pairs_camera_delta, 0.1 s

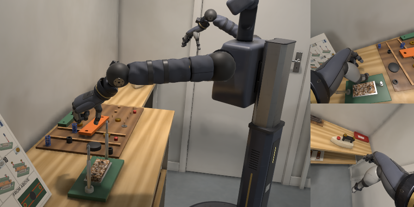R 219 -350 2043, -6 94 33, -77 -25 58, 96, tips 15 -12 123, 21 106 124, 4 106 125, -13 107 122, -28 104 102. L -226 58 1102, -7 79 60, 100 5 6, 26, tips 15 -18 125, 15 -75 126, 7 -44 74, -10 -40 66, -22 -39 60. Base. Camera 621, 6 -94 -33

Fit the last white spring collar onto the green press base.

R: position x=+0 y=+0 z=+0 | L: position x=-13 y=-9 z=+54 rotation rx=-0.1 ry=+7.7 rz=+2.3 thumb thumb_x=+0 thumb_y=+0 thumb_z=+0 index index_x=+0 index_y=+0 index_z=+0 middle middle_x=+0 middle_y=+0 middle_z=+0 ring ring_x=+0 ring_y=+0 ring_z=+0 little little_x=+0 little_y=+0 little_z=+0 | base forward=+0 left=+0 turn_left=+0.0
